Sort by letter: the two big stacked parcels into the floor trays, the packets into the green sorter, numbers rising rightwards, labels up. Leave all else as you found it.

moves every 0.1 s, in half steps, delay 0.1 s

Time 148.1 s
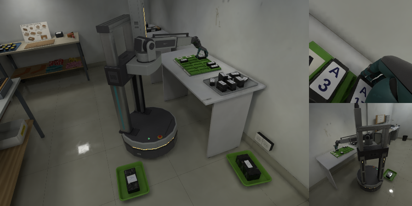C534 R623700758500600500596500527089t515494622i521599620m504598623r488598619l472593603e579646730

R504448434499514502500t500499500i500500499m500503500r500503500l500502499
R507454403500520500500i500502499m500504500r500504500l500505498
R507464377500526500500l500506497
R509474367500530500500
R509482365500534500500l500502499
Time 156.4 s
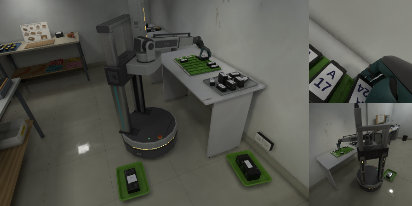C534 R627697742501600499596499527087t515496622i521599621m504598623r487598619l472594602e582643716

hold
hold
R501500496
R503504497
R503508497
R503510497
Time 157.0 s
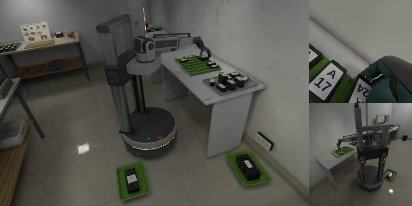C534 R627697742501600500596500527087t515496622i521599621m504598623r487598619l472594602e582643716

R503510499
R501510498t499512501i500496501r500497501
R501510498
R501510498
R501510498
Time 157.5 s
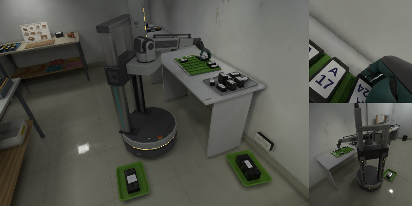C534 R628700742500600500596500527087t515496622i521599621m504598623r487598620l472594602e582646716

R501510498
R501510498
R501510496
R501510496
R501510498
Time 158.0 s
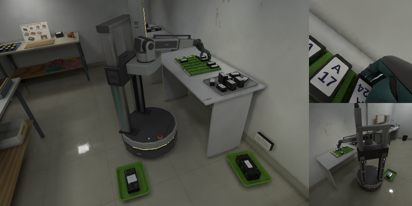C534 R628703742501600500596500527087t515496622i521599621m504598623r487598620l472594602e582649716

R501510498
R501498498
hold
hold
hold
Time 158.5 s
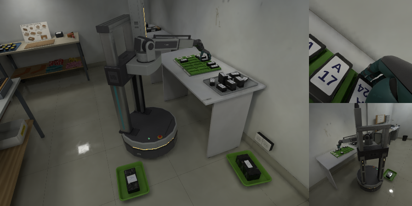C534 R628704742500600500596500526087t514496622i521599620m504598623r487598620l472594602e582649716

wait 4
Rt499509501i500497501m500498500r501498500
Rt500502500i500499500m500499500r500499500
Rt500499500i500501500m500501500r500501500
Rl500501499
Rt500499500i500501500m500501500r500501500l500502499
Rt500499500i500501500m500502500r500501500
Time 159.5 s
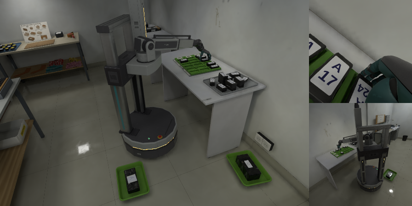C534 R628704742501600500596500526089t515495622i521600620m504599623r487599620l472594602e582649716

Rt500498500r500502500
Rm500502500r500501500
R501498498l500499501
R502484494l500498501
R502470482t500498500i500499500l500497501
R503466456t500499500m500501500r500502500l500501500
R504466429498500499500l500504498
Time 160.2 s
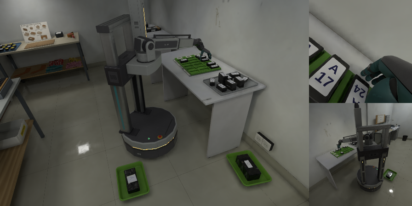C534 R628701740501600500596500526093t514493622i521601620m504601623r487600620l472594602e582646715

R506462400497500501500i500501500
R508462380497500501500l500504498
R509462372496500501500
R507462371496500501500
R508464369495500502500
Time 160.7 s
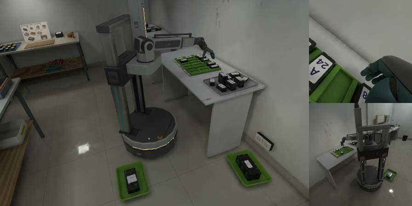C534 R629691713500600498596500527093t514493622i521601620m504602623r487602620l472599600e581638692

R508466369493500502500
R510466370494500500500
R510466370494500500500
R508466369493500502500
R508468369
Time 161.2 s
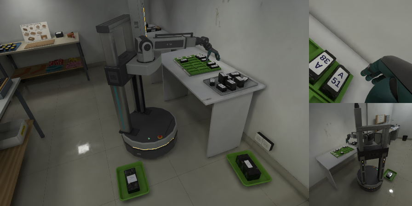C534 R631682678500600493596502527093t514493622i521601620m504602623r487602620l472599600e581629664

R508468369495500502500
R508466369494500500500
R508468369494500500500
R510468370494500500500
R510468370493500502500
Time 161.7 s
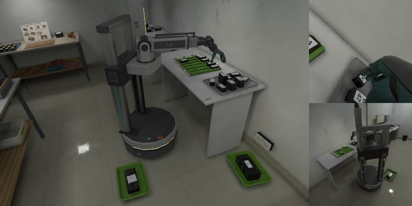C534 R632673643499599489596504527093t514493622i521601620m504602623r487602620l472599600e582621637

R509468372
R507468377496500501500
R507472390496500501500
R505480419
R502488448497500501500
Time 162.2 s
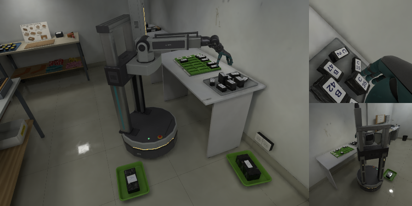C534 R634664608499599485596506527093t514493622i521601620m504602623r487602620l472599600e585613608

R501494473
hold
hold
R503502503
R518512515502502501500
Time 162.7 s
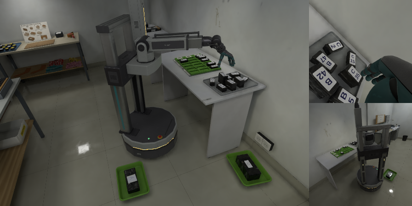C534 R634663603498599484596506527093t514493622i521601620m504602623r487602620l472599600e586613606

R535524532503506499500
R554540551505510498500
R570552567509514499500
R580558575509516499500
R585562579510516497500
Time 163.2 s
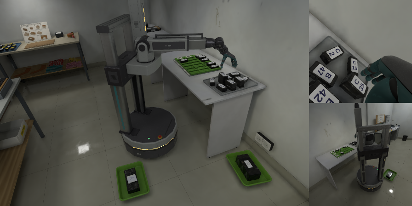C534 R647672616497599489598505519093t514493622i521601620m504602623r487602620l472599600e600622618

R587564579512518496500
R585562579512518496500
R578560574510516495500
R568556566508512494500
R549546547506508496500
